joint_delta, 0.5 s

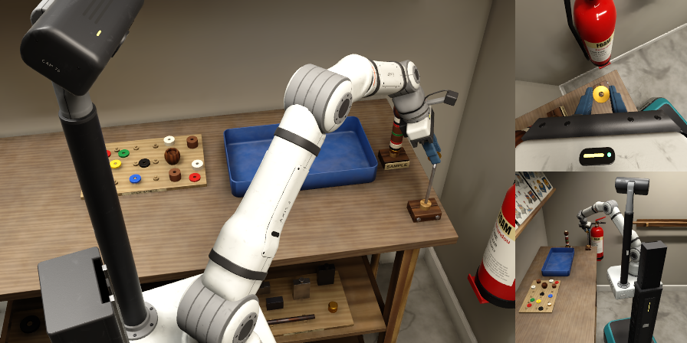R joints -32 41 78 -34 53 -95, 686 277 204, 40 -27 -87, -56 -83 0, 30. Torso joints 551. Base. Camera -71 -582 1138, 25 69 -68, 93 -36 -2

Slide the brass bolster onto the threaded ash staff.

R506531522470449540470 B500500500
